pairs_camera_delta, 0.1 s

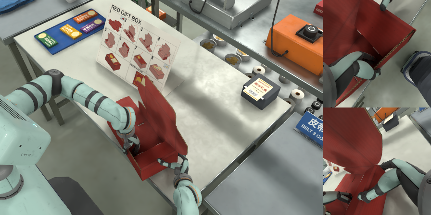R 26 182 1144, -71 -36 60, 70 -30 65, 81, tips 23 -10 101, 19 82 106, 3 88 106. L -139 176 1175, -48 75 46, -69 0 -72, 33, tips 13 -45 99, 18 -89 104, -2 -92 105. Base. Camera 1870, -1 -62 -78

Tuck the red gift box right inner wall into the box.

R: position x=-2 y=+4 z=+8 rotation rx=-0.5 ry=+0.6 rz=-0.5 grip=-14 thumb thumb_x=-12 thumb_y=+4 thumb_z=+1 index index_x=-2 index_y=-6 index_z=+1 middle middle_x=+0 middle_y=+1 middle_z=-1 | L: position x=-1 y=+7 z=+5 rotation rx=-2.1 ry=-0.7 rz=+1.2 grip=+3 thumb thumb_x=+2 thumb_y=-6 thumb_z=-3 index index_x=+0 index_y=+0 index_z=+0 middle middle_x=+5 middle_y=-16 middle_z=-4 | base forward=+0 left=+0 turn_left=+0.0
